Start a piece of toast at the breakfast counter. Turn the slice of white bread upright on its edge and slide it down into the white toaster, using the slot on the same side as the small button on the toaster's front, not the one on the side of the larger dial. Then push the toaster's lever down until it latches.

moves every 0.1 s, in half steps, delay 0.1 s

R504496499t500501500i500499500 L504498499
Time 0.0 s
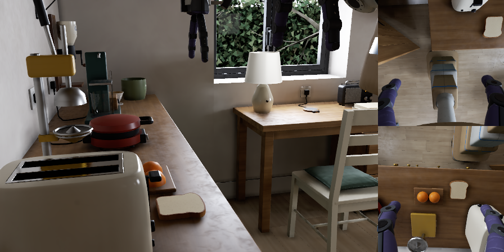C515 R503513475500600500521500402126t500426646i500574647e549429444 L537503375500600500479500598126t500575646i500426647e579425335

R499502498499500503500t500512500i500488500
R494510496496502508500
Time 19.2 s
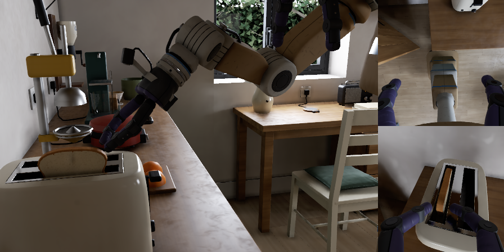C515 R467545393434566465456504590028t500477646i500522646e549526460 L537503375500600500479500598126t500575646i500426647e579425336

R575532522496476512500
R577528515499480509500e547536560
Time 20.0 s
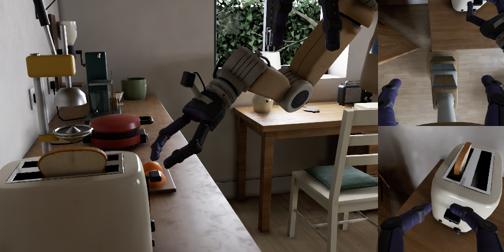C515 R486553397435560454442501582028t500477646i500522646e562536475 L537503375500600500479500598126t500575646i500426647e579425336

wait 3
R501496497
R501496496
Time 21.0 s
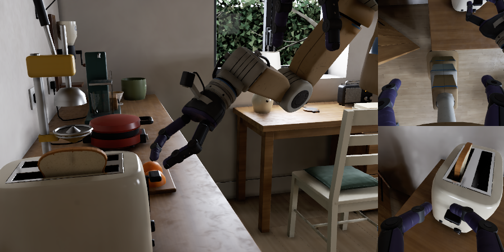C515 R486554397435560453442501582028t500477646i500522646e562536475 L537503375500600500479500598126t500575646i500426647e579425336

R502530499
R504540499501500502500
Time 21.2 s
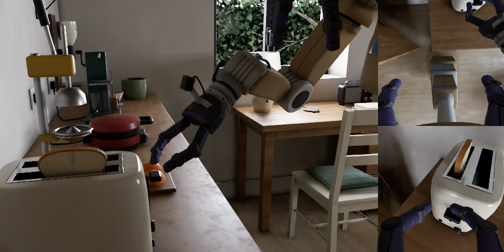C515 R486557397435560454442501582028t500477646i500522646e563536476 L537503375500600500479500598126t500575646i500426647e579425336

R504544501
R504548501e505500509
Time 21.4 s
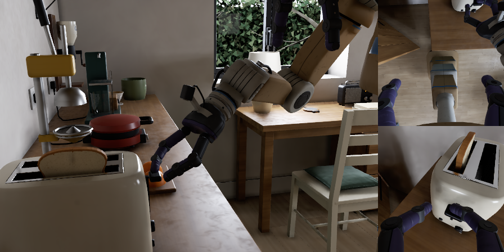C515 R486562397435560454442500582028t500477646i500522646e564537477 L537503375500600500479500598126t500575646i500426647e579425336

R504546499
R502546499
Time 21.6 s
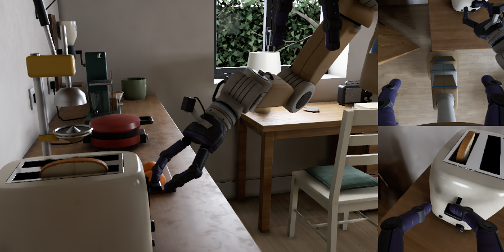C515 R486567397435560454442500582028t500477646i500522646e565537478 L537503375500600500479500598126t500575646i500426647e579425336

R504546499
R504542499
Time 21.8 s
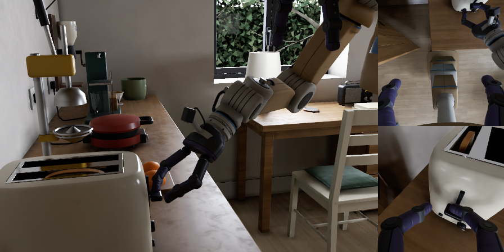C515 R486572397435560454442500582027t500477646i500521646e566538478 L537503375500600500479500598126t500575646i500426647e579425336

R504532499i500501501
R504522499
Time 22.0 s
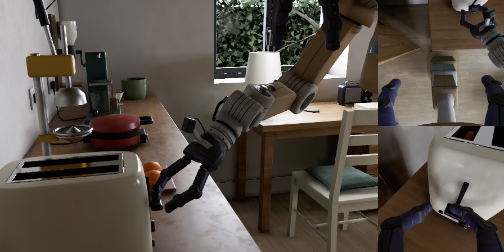C515 R486576397435560454442500582028t500477646i500522646e567538477 L537503375500600500479500598126t500575646i500426647e579425336

R506504498
R510488499
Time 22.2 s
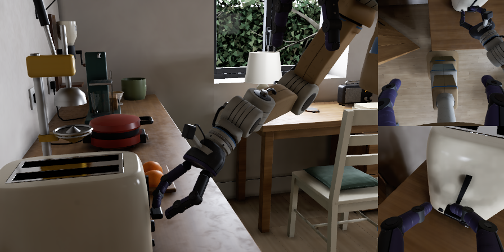C515 R486577397435560454442500581029t500477646i500522647e567538477 L537503375500600500479500598126t500575646i500426647e579425336

R522470501
R531456504e502498518
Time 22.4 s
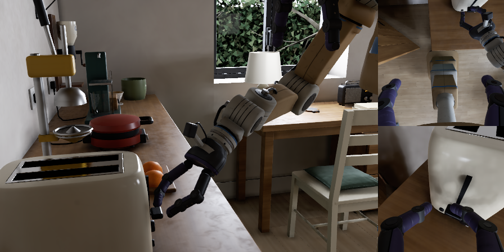C515 R488575397435560454442500582029t500477646i500522647e568539478 L537503375500600500479500598126t500575646i500426647e579425336

R542446507
R549444509
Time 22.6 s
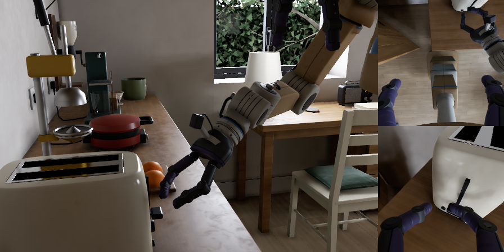C515 R492570398435560454442500582029t500477646i500522647e569539481 L537503375500600500479500598126t500575646i500426647e579425336

R542456507
R528468503
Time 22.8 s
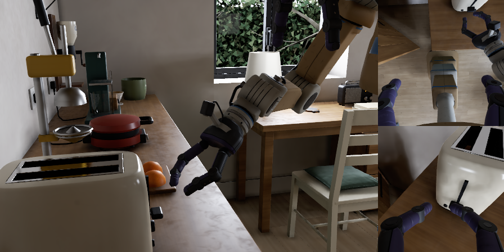C515 R496565399435560454442500582029t500477646i500522647e571539483 L537503375500600500479500598126t500575646i500426647e579425336

R517482501
hold
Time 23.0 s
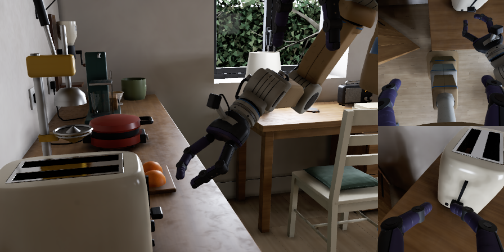C515 R498563400435560454442500582029t500477646i500522647e571539483 L537503375500600500479500598126t500575646i500426647e579425336

hold
hold
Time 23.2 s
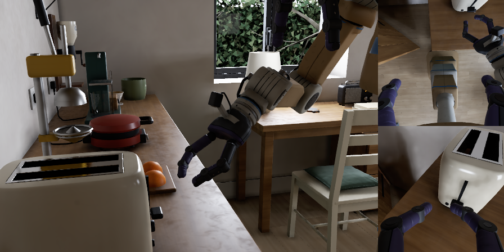C515 R498563400435560454442500582029t500477646i500522647e571539483 L537503375500600500479500598126t500575646i500426647e579425336

hold
hold
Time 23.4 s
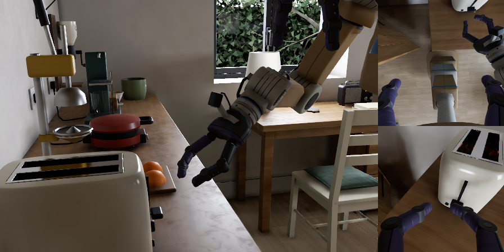C515 R498563400435560454442500582029t500477646i500522647e571539483 L537503375500600500479500598126t500575646i500426647e579425336

hold
hold
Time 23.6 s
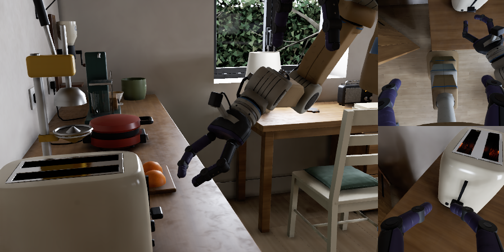C515 R498563400435560454442500582029t500477646i500522647e571539483 L537503375500600500479500598126t500575646i500426647e579425336

hold
hold
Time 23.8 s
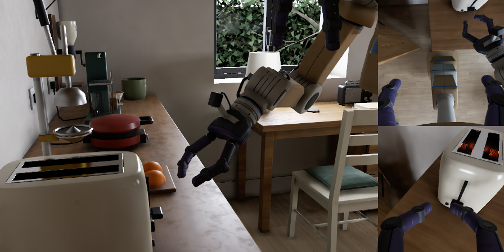C515 R498563400435560454442500582029t500477646i500522647e571539483 L537503375500600500479500598126t500575646i500426647e579425336

done
